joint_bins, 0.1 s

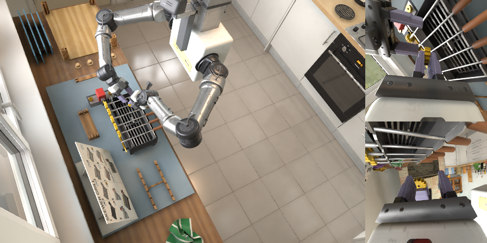R joints 71 28 -91 99 -59 53 -69, 420 39 1061, -41 69 -59, -85 -52 -2, 52. L joints 100 44 -121 132 54 -40 -43, 415 96 1084, 29 -47 -83, -46 70 -55, 12. Torso joints 465. Base. Camera 757 857 2454, -34 -35 -87, -87 46 16

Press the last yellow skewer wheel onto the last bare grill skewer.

132 134 121 139 122 128 126 140 131 129 126 121 140 127 126 0 128 128 128 128
